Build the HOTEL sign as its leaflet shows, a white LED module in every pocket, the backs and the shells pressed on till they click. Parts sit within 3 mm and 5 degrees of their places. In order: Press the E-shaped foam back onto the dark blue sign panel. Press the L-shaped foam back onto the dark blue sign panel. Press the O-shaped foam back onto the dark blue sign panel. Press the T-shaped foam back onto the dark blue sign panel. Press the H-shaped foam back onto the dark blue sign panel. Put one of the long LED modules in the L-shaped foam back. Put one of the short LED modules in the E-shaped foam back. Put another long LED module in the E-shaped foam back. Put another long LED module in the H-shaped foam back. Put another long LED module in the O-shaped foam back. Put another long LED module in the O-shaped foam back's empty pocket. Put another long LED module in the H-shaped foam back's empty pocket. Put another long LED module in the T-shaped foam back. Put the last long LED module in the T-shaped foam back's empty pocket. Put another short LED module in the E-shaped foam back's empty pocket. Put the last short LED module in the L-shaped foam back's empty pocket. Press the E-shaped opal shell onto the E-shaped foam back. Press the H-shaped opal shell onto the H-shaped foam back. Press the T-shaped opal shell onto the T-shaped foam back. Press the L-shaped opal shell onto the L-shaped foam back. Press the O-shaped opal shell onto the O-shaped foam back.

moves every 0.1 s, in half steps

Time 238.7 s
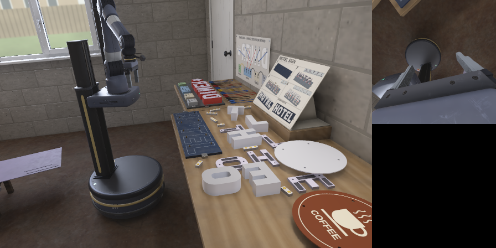C522 R414576601501600500486500401110e378471661

hold
R500494500
R500480500e500482500
R500466500e502464499
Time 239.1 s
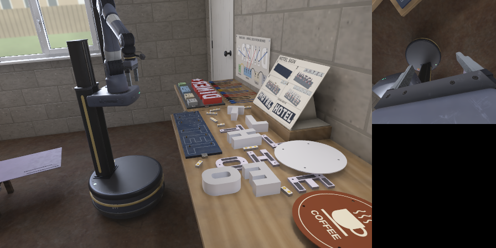C522 R414573601501600500486500401110e378470661

R500462500e501458497
R500472500e501468497
R500484500e502484499
hold
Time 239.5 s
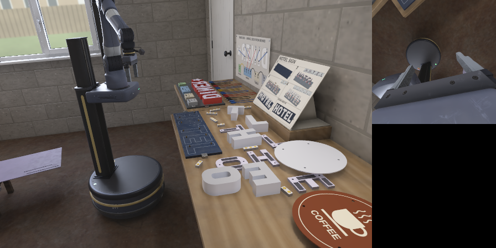C522 R414568601501600500486500401110e378463660

hold
hold
B501498500
B502493501
B504487503
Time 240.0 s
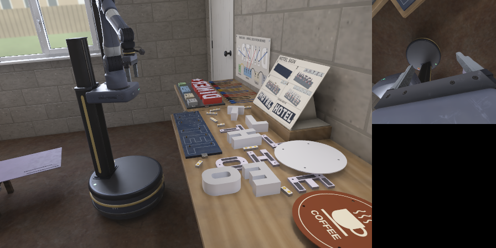C522 R414568600501600500486500401110e378463659

B506482504
B507477504
B509472505
B511467506
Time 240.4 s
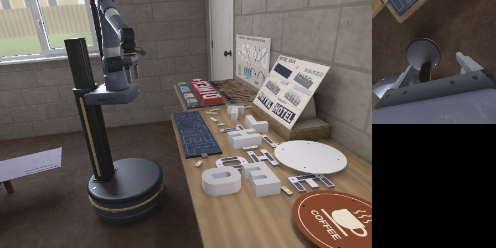C522 R417568589501600500487500401110e380463650

B512463507
B513459508
B515453509
B517449510
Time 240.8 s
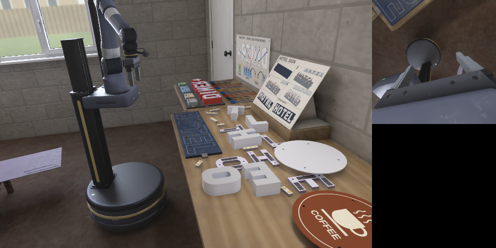C522 R423568571501600500490500401110e384463632

B518446511
B519443511
B520440511
B521437512
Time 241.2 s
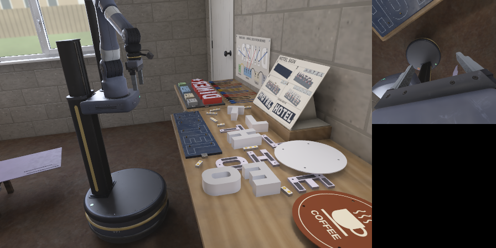C522 R430568551501600500493500400110e390463607

B521434513
B522432513
B523432513
B524430514
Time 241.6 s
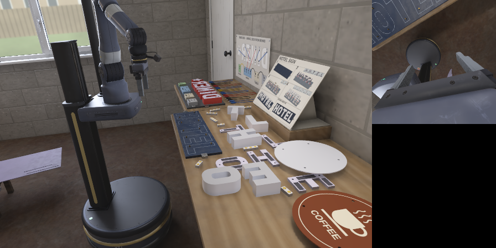C522 R442568520501600500497500400110e399463579

B523430514
B523429514
B523430513
B523430513
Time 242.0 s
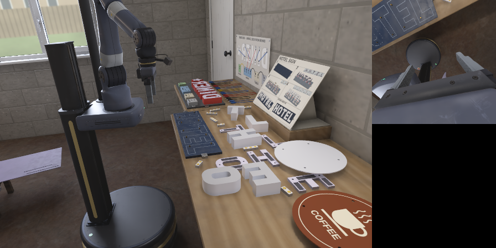C522 R455568492501600500501500400110e409463549

B523432513
B523433513
B522434513
B521436513
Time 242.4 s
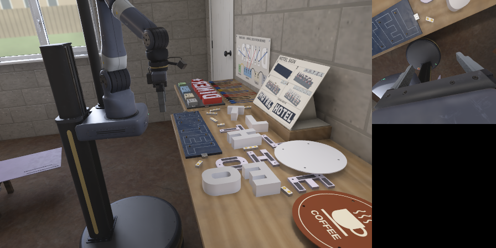C522 R468568466501600500505500400110e420463521

B520439512
B519442511
B518445510
B517447510
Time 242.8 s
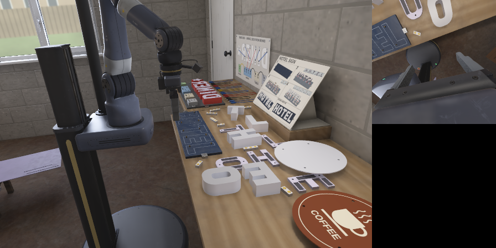C522 R479568444501600500508500400110e430463496

B516452509
B514458508
B513461508
B511465507
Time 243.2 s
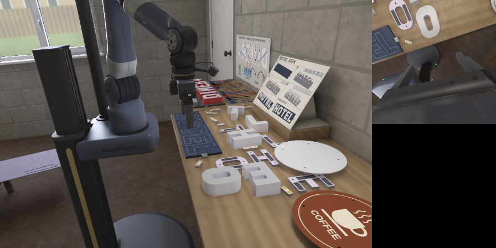C522 R489568428501600500511500401110e438463478

B509470506
B508476505
B506481504
B504486502
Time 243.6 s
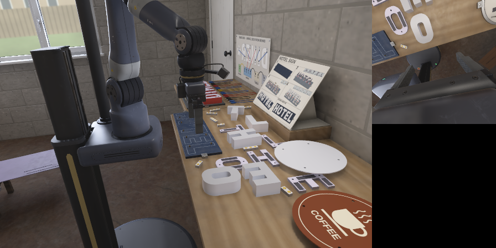C522 R494568420500600500512500401110e443463468

R498500501 B503491501
hold
hold
hold
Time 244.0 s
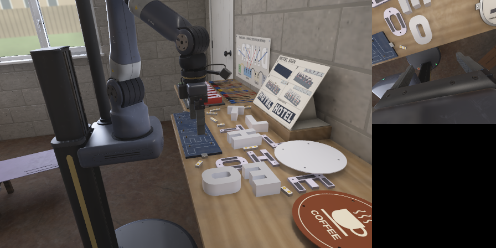C522 R494568418501600500512500401110e444463466

hold
hold
R514506509500492500460
R532512517500480500460
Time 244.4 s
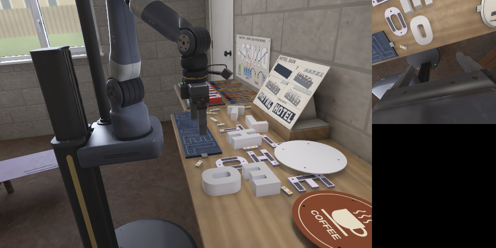C522 R495568419501600500515500401110e445463466

R553526528500468500460
R570540538500458500460
R578550545500452500460
R581554546500450500460
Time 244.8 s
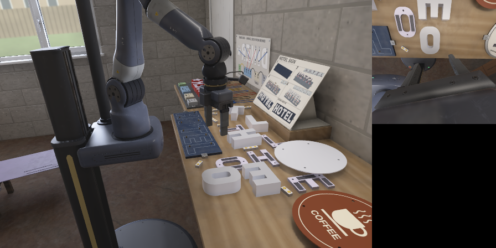C522 R511578428500600500547500412070e455466462

R583556546502450499460
R581556546502450499500
R578556545499450498500
R581558546499450498500
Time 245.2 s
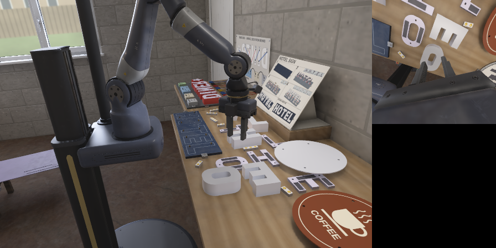C522 R527588436500600500573500432038e472472460

R580558544502450499500
R580558544502450499500
R580556544501452497500
R580556544499452498500
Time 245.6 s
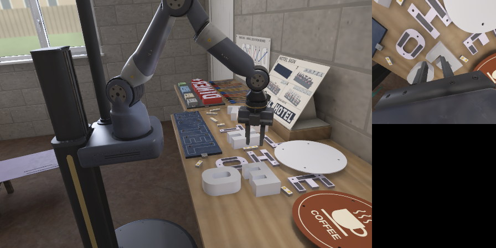C522 R547602447500600500594500467034e489483462

R577556543500452500500
R577556543502450499500
R571550540501456497500
R561542534501462497500
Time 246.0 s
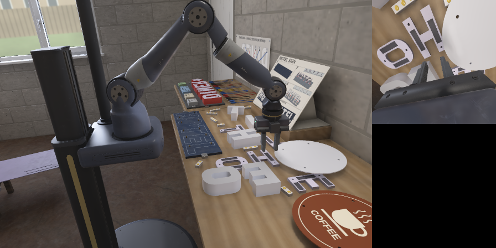C522 R563614456500600500600500501034e503496465

R542528523499474498500
R526518516500482500500
R512508505
R503502501
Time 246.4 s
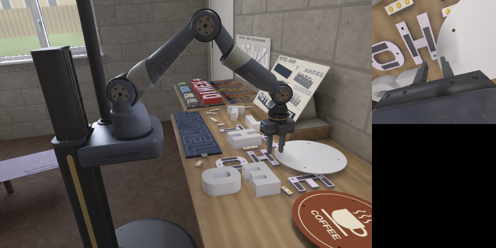C522 R569618459499600500599501512034e508502467

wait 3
R497498499
R495496498
hold
hold
